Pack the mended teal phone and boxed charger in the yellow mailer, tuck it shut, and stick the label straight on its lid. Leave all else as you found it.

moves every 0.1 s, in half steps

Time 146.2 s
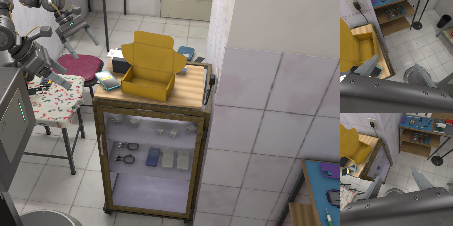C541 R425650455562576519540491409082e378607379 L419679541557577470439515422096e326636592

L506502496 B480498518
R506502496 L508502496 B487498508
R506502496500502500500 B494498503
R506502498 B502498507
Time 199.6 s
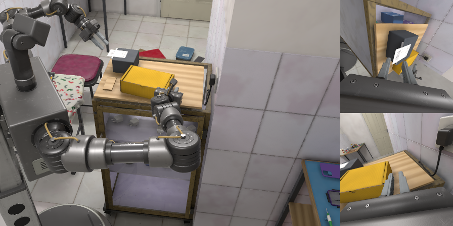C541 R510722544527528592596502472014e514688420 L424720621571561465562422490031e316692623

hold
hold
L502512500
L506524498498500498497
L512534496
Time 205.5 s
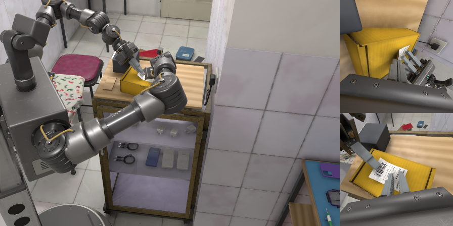C541 R485726570479570568595499531015e502666460 L472724574566560455559421481000e368672627

L500498498496502500512
L498494498
L496488500498502500508
R500506500 L486486505
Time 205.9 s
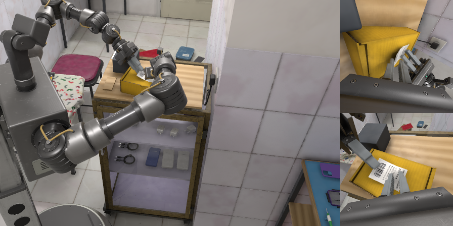C541 R485726570479570568595499531015e502666460 L472723573566559453559421482014e367672627

L474482507500500500510e472488499
L464466495500502502500
R500504500 L457444480500504500516
R500486500 L452434456500504500500
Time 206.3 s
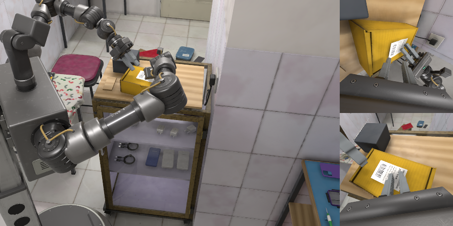C541 R485726570479570568595499531015e501666460 L465716572565559452558421481037e360668626

R496470500 L448434438500502500516
R476466507 L445446424
R458480512 L445456420500498500507e481460485
R462504511 L455470434
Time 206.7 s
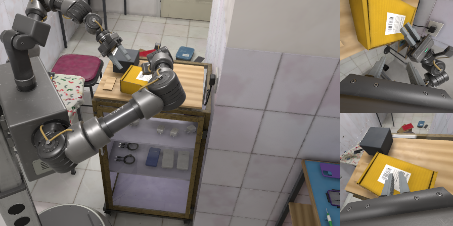C541 R481721571479571567595500531014e499663462 L454705559565559452558421481060e355662624

R482526505 L470480455500498500500
R498534502 L487492478
R502528500
R500514500
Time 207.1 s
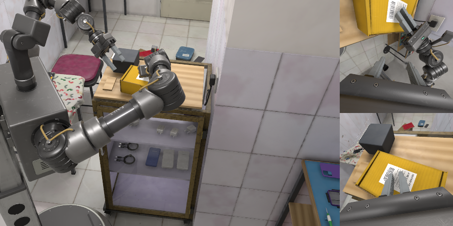C541 R479726572479571568595499531014e500665463 L450702553565559453559421482060e354658623

R498504498
R500488498
R496470500
R474466507
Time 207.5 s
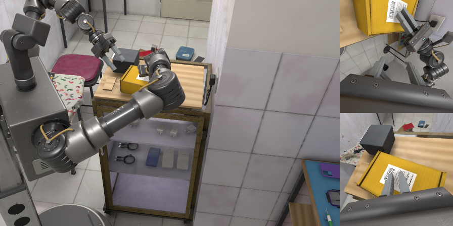C541 R479724572479571567595500531014e499664463 L450702553565559453558421482060e354659623

R454480514
R458506512
R480524507
R498532500
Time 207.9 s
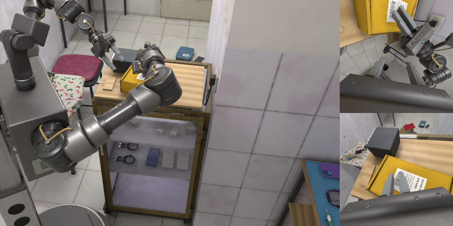C541 R472723574479571567595499531014e498663466 L450702553565559453558421482060e354659623

R502528498
R502516498
hold
hold
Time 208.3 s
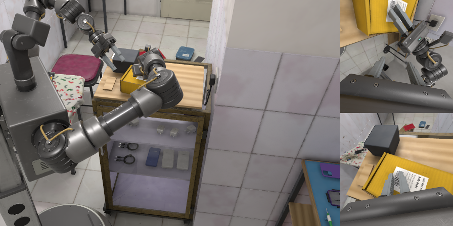C541 R472726574479570568595499531015e498665466 L450702552565559453558421482060e354658623

hold
hold
hold
hold
R500490500498500500503
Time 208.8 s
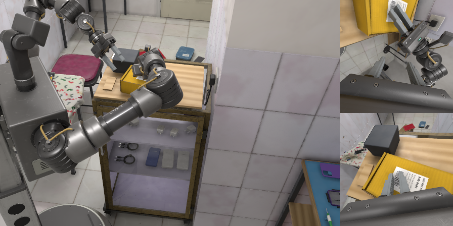C541 R472726574479570568595499531015e498665466 L450702553565559453558421482060e354659623

R500468498498500500511
R508434488e489454478
R519416469500500500522
R536414445
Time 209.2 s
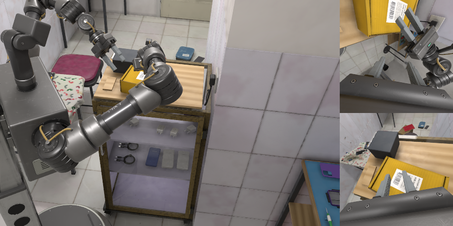C541 R474716572479571568595499530039e497658462 L450702553565559453558421482060e354659623

R549430426500500500515
R559440418
R557446422500500502507
R542458440
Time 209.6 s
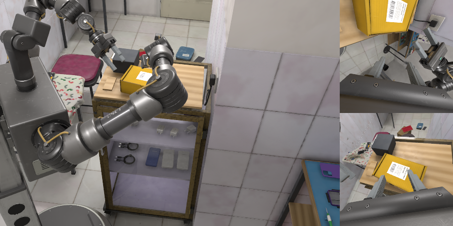C541 R484702557479570568595499530060e500652445 L450702553565559453558421482060e354659623

R526472459
R511486480
R506494492
hold
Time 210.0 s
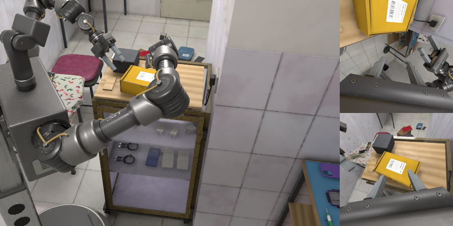C541 R488699551479570568595500530060e501651439 L450702553565559453558421482060e354659623

hold
hold
hold
hold
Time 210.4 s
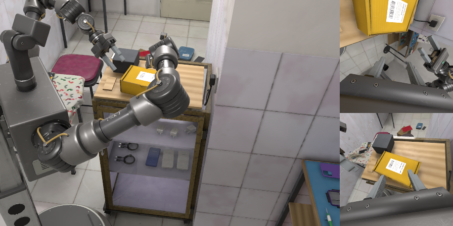C541 R488699551479570568595500530060e501651439 L450702553565559453558421482060e354659623

hold
hold
hold
hold
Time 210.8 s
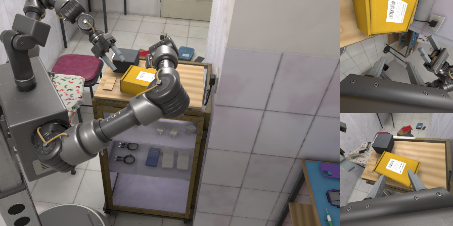C541 R488699551479570568595500530060e501651439 L450702553565559453558421482060e354659623

done
